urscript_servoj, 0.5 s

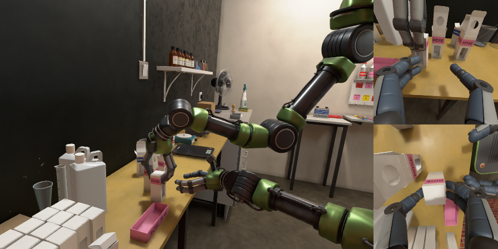R joints -29 30 78 -20 -73 -150, 640 44 85, 0 0 -100, -100 3 0, 35, tips 0 -27 146, 12 25 147, -12 25 147. L joints -29 -11 99 50 -15 48, 563 -1 65, 97 -1 -26, -1 -100 0, 57, tips 0 38 145, 12 -37 147, -12 -36 147. Torso joints 566. Base. Camera 347 675 422, 30 -93 -21, -95 -31 5
servoj([-0.4988, 0.5196, 1.3619, -0.3437, -1.2731, -2.6176]) # right
rq_move(184) # right
set_thumb([0.000, -0.027, 0.146]) # right
set_index([0.012, 0.025, 0.147]) # right
set_middle([-0.012, 0.025, 0.147]) # right
servoj([-0.5143, -0.1936, 1.7310, 0.8795, -0.2649, 0.8316]) # left
rq_move(140) # left
set_thumb([0.000, 0.038, 0.145]) # left
set_index([0.012, -0.037, 0.147]) # left
set_middle([-0.012, -0.036, 0.147]) # left
set_torso([0.566])
set_base([0.000, 0.000, 0.0000])

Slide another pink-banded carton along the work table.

servoj([-0.6079, 0.6103, 1.3414, -0.3942, -1.3689, -2.5516]) # right
rq_move(216) # right
set_thumb([0.000, -0.021, 0.144]) # right
set_index([0.012, 0.021, 0.145]) # right
set_middle([-0.012, 0.021, 0.145]) # right
servoj([-0.4308, -0.0243, 1.5475, 1.0769, -0.3271, 0.6226]) # left
rq_move(139) # left
set_middle([-0.012, -0.037, 0.147]) # left
set_base([0.000, 0.000, 0.0001])
